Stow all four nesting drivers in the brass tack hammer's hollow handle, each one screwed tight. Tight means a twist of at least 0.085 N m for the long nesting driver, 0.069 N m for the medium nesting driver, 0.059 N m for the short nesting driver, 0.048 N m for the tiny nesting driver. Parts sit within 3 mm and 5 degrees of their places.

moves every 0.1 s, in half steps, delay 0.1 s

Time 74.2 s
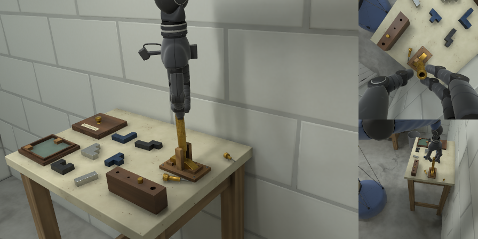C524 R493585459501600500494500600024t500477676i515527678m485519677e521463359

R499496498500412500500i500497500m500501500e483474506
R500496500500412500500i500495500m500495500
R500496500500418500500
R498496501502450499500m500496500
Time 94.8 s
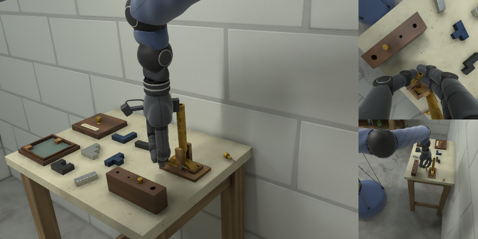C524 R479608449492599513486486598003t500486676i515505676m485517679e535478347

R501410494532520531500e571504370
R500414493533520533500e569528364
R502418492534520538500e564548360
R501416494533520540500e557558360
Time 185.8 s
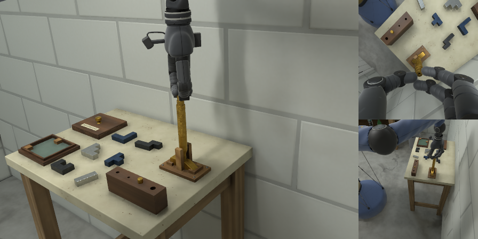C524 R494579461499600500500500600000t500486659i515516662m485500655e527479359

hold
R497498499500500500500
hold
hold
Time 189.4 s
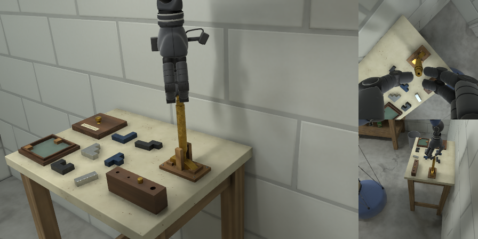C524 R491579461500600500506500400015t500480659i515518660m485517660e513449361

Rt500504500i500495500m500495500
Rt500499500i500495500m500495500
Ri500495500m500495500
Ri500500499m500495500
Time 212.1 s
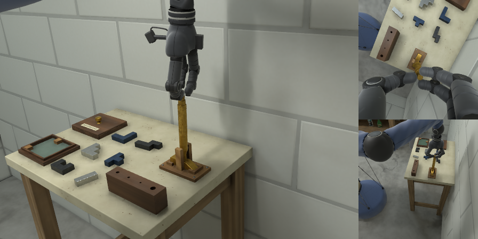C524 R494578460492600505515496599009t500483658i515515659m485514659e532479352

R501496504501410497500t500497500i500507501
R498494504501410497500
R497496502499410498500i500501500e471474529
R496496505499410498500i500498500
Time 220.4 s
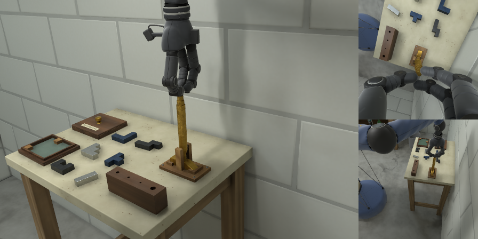C524 R494576461499600500541500591000t500487659i515514662m485501656e527477358

R497500499500494500500t500511494i500485492e495492503
R497500499500484500500t500505498i500493497m500499500e494482502
R498500501499452498500t500499500i500501500m500501500
R499500503499418498500t500498500i500502500m500502500e487480509
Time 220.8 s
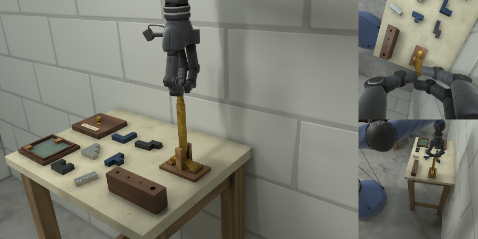C524 R494576461500600500524500597000t500487659i515514662m485501656e526473358

R497500507500406500500t500496500i500504500m500503500
R496498505500404500500t500495500i500505500m500505500
R494496506502404499500t500492500i500506499m500513502e485476510
R493496504502404499500t500495500i500503499m500514503e484472508
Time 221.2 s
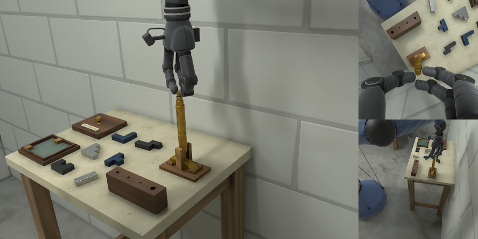C524 R494577462500600500452500588009t500481659i515519662m485507656e523467359

R492496503500404500500t500498499i500501499m500511503e484476508
R492496503500404500500i500499499m500506502e484478508
R491496504500402500500e482476509
R491496501502402499500t500501500e484474508
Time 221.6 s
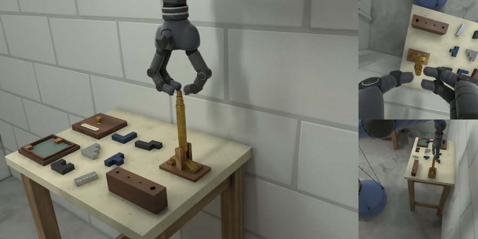C524 R493576463500600499405500531017t500479658i515520660m485518659e519461361

R492498498502402499500e484474505
R492496498502400499500
R489496498500400500500
R491496497500402500500e478470507
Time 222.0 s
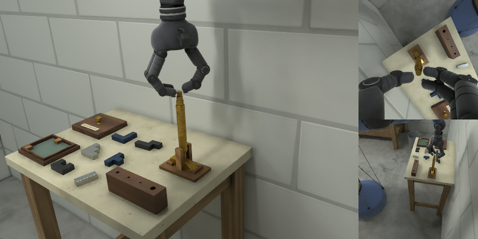C524 R492576463500600500410500456017t500480658i515519660m485518659e516454361

R493498497502402499500e477466505
R494496494502402499500
R493496493500402500500
R496496493500400500500
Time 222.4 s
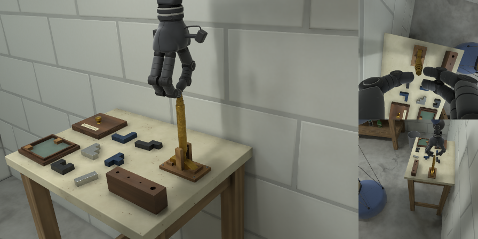C524 R491576462500600500457500410017t500480658i515519660m485518659e512447361

R498496494502398499500e472466504
R497496492502398499500
R497496492500396500500
R500496493500396500500
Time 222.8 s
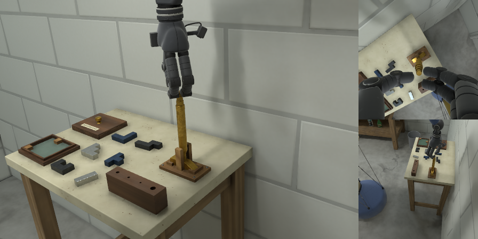C524 R491576460500600500544500410017t500480658i515519660m485518659e504437361

R502496496502396499500e465468508
R502498496500398500500
R502496496500402500500
R502498496502406499500
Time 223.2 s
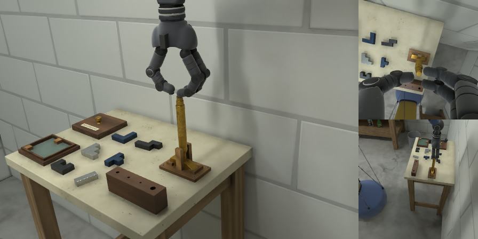C524 R492576460500600500595500468017t500480658i515519660m485518659e496429362

R503496498502408499500e485492507
R504496499500410500500e502506506
R506498501500416500500e506512506
R500498500500450500500
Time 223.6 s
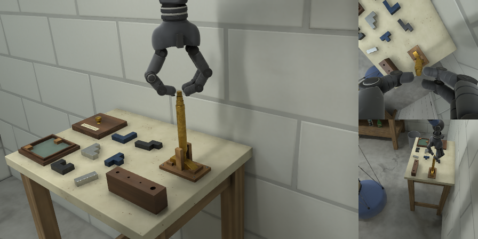C524 R493576459500600500596500528017t500480658i515519660m485518659e494427363

R497498499500484500500
hold
hold
Rt500504500i500496500m500497501
R497496499t500505500i500495500m500496501e511514502
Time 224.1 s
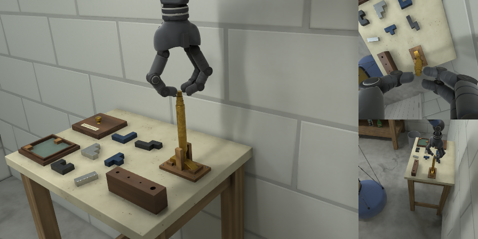C524 R493576460499600500591500542017t500480658i515519660m485518659e494427363

R494496499i500495500m500495500e517518501
Rt500504500i500495500m500495500
Rt500503500i500495500m500495500
Rt500503500i500495500m500495500
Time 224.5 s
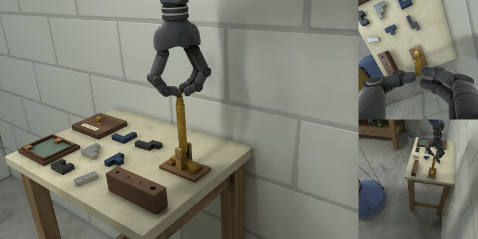C524 R493576459499600500591501542005t500485659i515514660m485513660e496428362

Rt500498500i500500499m500495500
Rt500504497i500495497m500497498
Rt500509494i500492495m500495496
Rt500511494i500490495m500494496
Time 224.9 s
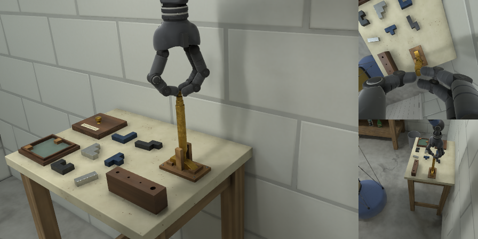C524 R493576460499600500591501542002t500486658i515513661m485507659e496428362

Rt500507496i500492496m500498498
R497498499500504500500t500505498i500492497m500501501
R497498499500510500500t500505497
R497498499500524500500
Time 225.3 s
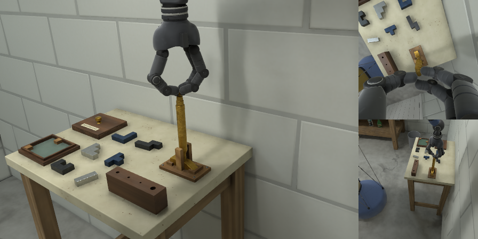C524 R493576460499600500592501540000t500487659i515514661m485505657e497429362

R496498498500540500500i500492496
R493498497500566500500
R492498498500590500500t500508495i500490495m500498499
R491498501500600500500t500509494i500489494m500497498
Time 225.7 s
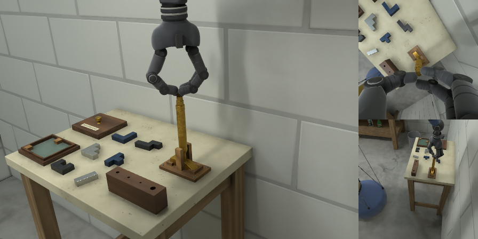C524 R492576459500600501600500500000t500487659i515514661m485505658e503433360

R491498501498602501500t500511493i500487493m500496497
R491498501498600501500t500512492i500486492m500496497
R492498503500600500500e523540506
R493500504500602500500t500513492i500485492m500497499e520540509
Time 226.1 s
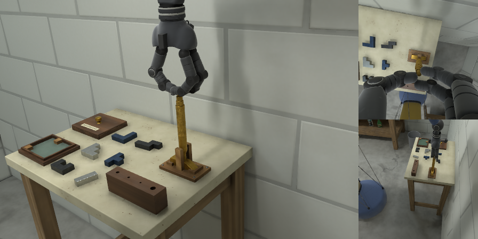C524 R491576460500600501571501429000t500487659i515514661m485502655e510441360

R493500504498602501500
R494500506498600501500
R494500506500600500500
R497500507500602500500e516542506
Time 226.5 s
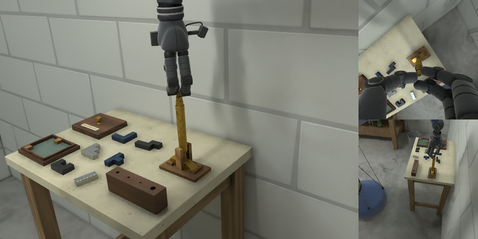C524 R491576461500600500500500400000t500488659i515514661m485501655e515450360

R499500506500602500500
R499500506500600500500
R499500506500600500500
R501500504500600500500e512536507
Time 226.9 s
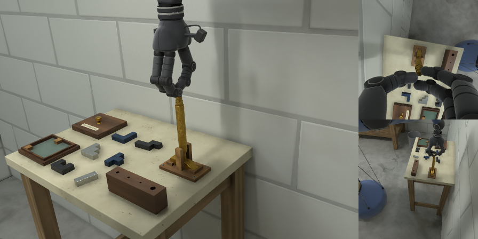C524 R491576462500600500429500429000t500488659i515514661m485501655e519458360

R502500503500598500500
R501500502500596500500
R503502501500596500500e510536505
R502502499500596500500
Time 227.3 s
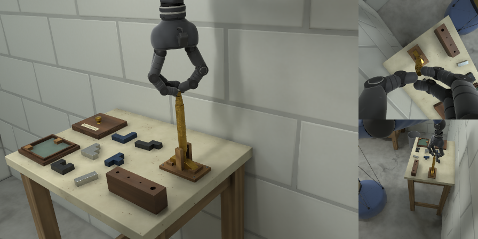C524 R492576463500600500401500488000t500488659i515514661m485501655e521464360

R502502499500596500500
R501500497500596500500e508530502
R501502497500598500500
R499502496500596500500
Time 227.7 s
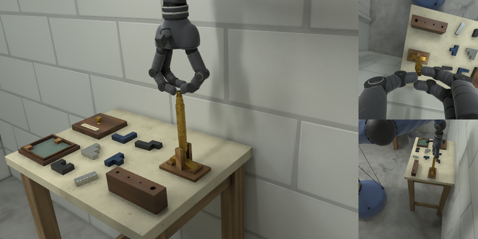C524 R494576463500600500425500566000t500488659i515514661m485501655e524471360

R499500496500594500500e509528499
R499500496500594500500
R497500495500580500500t500512493i500484491
R496500498500544500500
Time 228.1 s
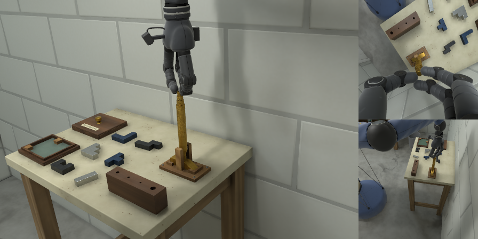C524 R494576461499600500488500599000t500488659i515514662m485501655e527476358

hold
R497500499499502498500
hold
hold
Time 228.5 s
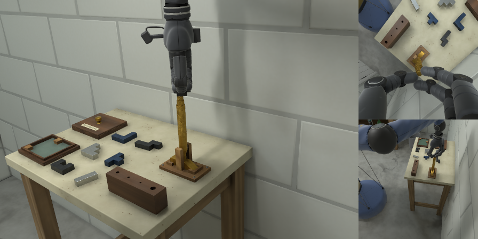C524 R494576461500600500501500600000t500488659i515514662m485501655e527477359

R496500501500494500500t500508495i500489494m500499499e495490503
R497500502500484500500t500502499i500497499m500499500e492484505
R495500503500450500500t500499500i500501500m500501500
R496500505500418500500t500497500i500503500m500503500e487480509
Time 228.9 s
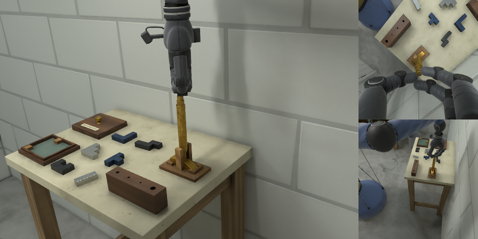C524 R494576461500600500491500600000t500487659i515514662m485501656e526474359

R494500506500406500500t500496500i500505500m500504500
R492498505502404499500t500494500i500506500m500508501
R493496504502404499500t500492501m500513503e487478509
R494496502499404498500i500501499m500512503e482472509
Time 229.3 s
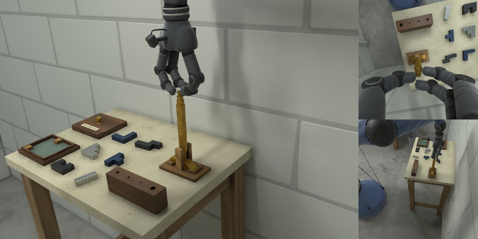C524 R494577463500600500427500569009t500482659i515519661m485507656e523468360

R491496501500404500500t500498500m500509503
R489496502502402499500t500501499
R491496501502400499500e484472505
R492496498500400500500e482466505
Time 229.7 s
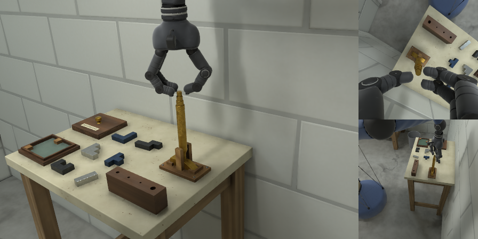C524 R492577463500600500400500500018t500478659i515520661m485518659e519461361

R491496497500400500500t500501500
R491496497500400500500
R492496495502400499500
R494496494502402499500e482468502
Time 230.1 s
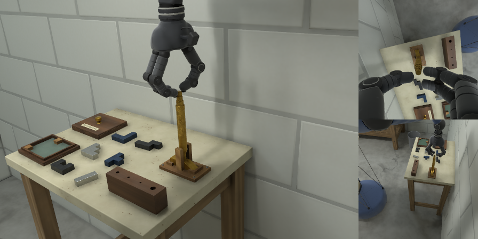C524 R491576463500600500429500429017t500479658i515520661m485518660e516454361

R496498493500402500500e478466503
R495496492500400500500e478468503
R496498493502404499500
R498496497502440499500
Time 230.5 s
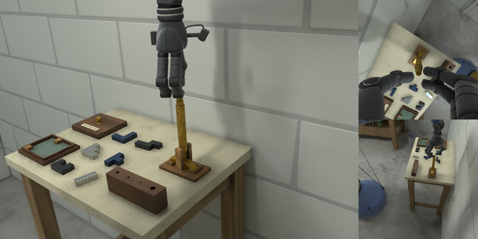C524 R491576461500600500498500400017t500480658i515520661m485518660e511445360

R498498497500480500500
R497496499500496500500
hold
hold
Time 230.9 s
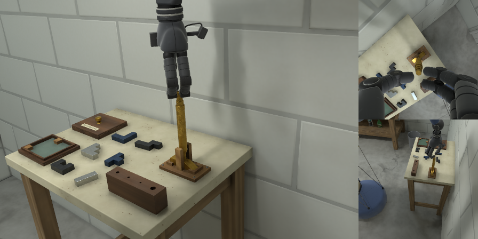C524 R491576461500600500517500401017t500480658i515520661m485518660e511444360

R499496498t500503500i500496499m500497500
R501496497t500505500i500494499m500496500e513520501
Rm500496500
Rt500504500i500495500m500496500
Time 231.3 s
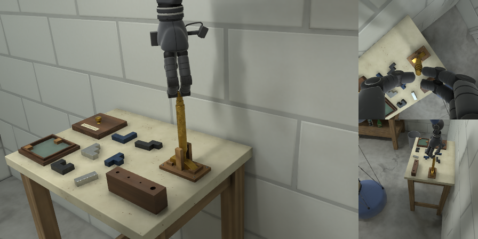C524 R491576461500600500517500401009t500484658i515515660m485515660e512446360

Rt500503500i500495500m500496500
Rt500499500i500495500m500496500
Rt500498500i500500499m500496500
Ri500500499m500496501
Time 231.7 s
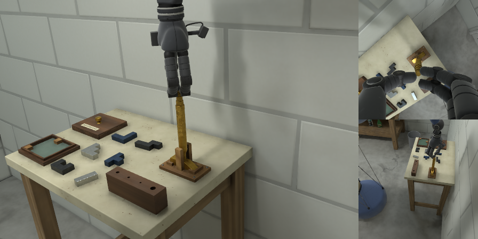C524 R491576461500600500517500401005t500484659i515512660m485510660e512446360

Rt500503499i500498499m500499500
R497498499t500508496i500493497m500497497
R497498499500504500500t500512493i500489495m500494495
R497498499500512500500t500512493i500488494m500493495e511524502
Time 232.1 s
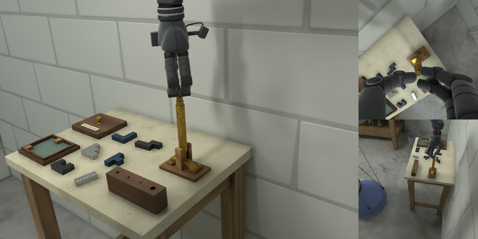C524 R491576461500600500515500401001t500486658i515513660m485506657e512446360

R497498499500524500500t500511494i500488495m500496498
R498498501500540500500t500511493i500487494m500497499
R498498504500566500500t500512492i500486493
R499500506500588500500t500512492
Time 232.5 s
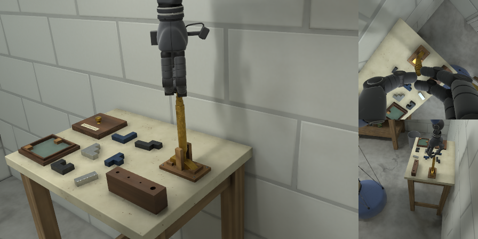C524 R491576461500600500483500402000t500486659i515513661m485502655e515451360

R499500506500590500500t500513492i500484493m500498500e510532508
R501500504500584500500i500484492e502520511
R501500504500584500500
R502500503500590500500
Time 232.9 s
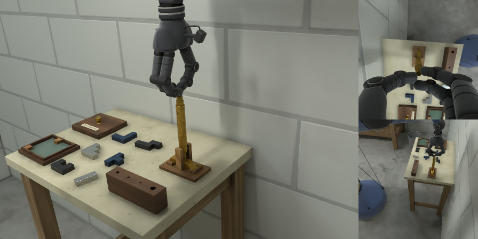C524 R492576462500600500425500434000t500487659i515513661m485501656e518457360

R504500502500596500500e512536504
R503500501500598500500
R503500501500600500500
R504500499500600500500e513534501
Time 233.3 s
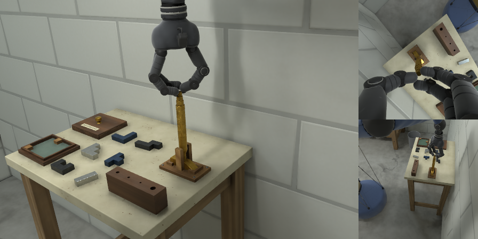C524 R493576463500600500400500494000t500487659i515513661m485501656e520462360

R503500498500600500500
R502500496499598498500
R502500496499596498500e508530502
R502500496500592500500e506516498
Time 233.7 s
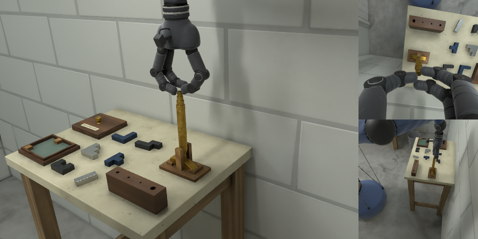C524 R494576462500600499430500571000t500487659i515514661m485501656e524470360

R501500494500586500500e494480499
R501500494500576500500e482452502
R499500496500564500500e481452500
R499500496500552500500e490476499
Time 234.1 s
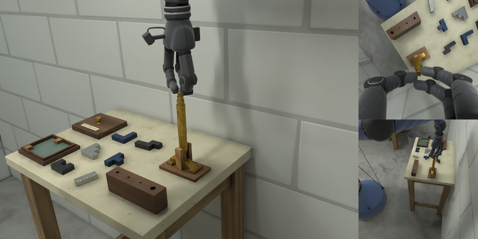C524 R494576461499600500482500598000t500487659i515514661m485501656e521461359

R499500496500540500500e492488503
R499500496500530500500e492488503
hold
hold
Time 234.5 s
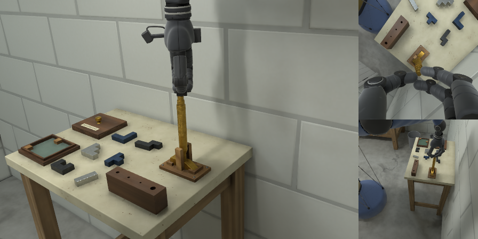C524 R495576461499600500505500600000t500487659i515514661m485501656e520458358

R498500497499528498500
R498500497499554498500
R498500497500550500500e507516500
R498502497500536500500
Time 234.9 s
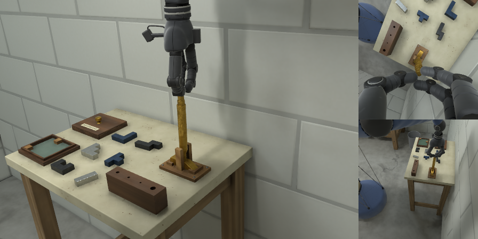C524 R495576461499600500533500594000t500487659i515513661m485501656e522460358

R498500497499518498500
hold
R499502498500500500500
Rt500512493i500483491m500498499
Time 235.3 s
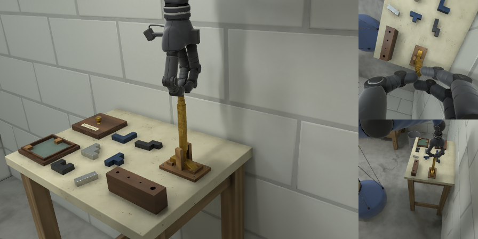C524 R494576460499600500541500591000t500487659i515513661m485501656e522461358

R499500498500504500500
R498502497499528498500
R497502495499552498500
R497502495500552500500
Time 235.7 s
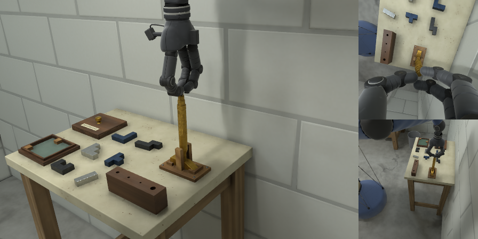C524 R494576460500600500559500581000t500488659i515513661m485501656e523463358

R499502496500538500500
R499502496500520500500
Re494502506
R497502499
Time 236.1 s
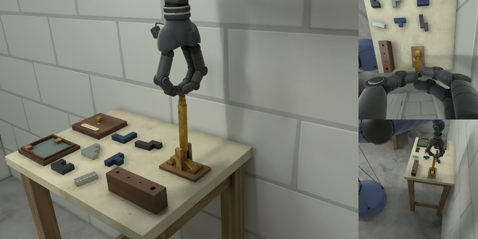C524 R494576460499600501573500568000t500488658i515512661m485501656e524465357

hold
hold
R497498499500500500500
hold
Ri500483490m500497499
